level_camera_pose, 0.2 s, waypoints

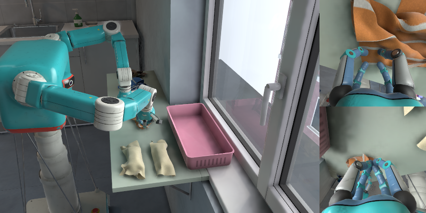R -76 711 1174, -8 91 41, -100 -8 -2, 0, tips 0 -6 123, 10 0 125, 0 6 124, -9 0 124. L -185 755 1370, -1 100 0, 99 2 -13, 35, tips 0 24 123, 23 0 122, 0 -24 123, -24 0 123. Base. Camera 768, 0 47 88, 100 1 0
R481678543492591541400492498000t500500500i500500500m500500500r500500500 L454689592499600500599502487035t500500500i500500500m500500500r500500500 B500500500

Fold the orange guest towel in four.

R481678543492591541400493498000t500508493i484500489m500482488r518500488 L454689593498600500599502487025t500495500i497500501m500505500r504500500
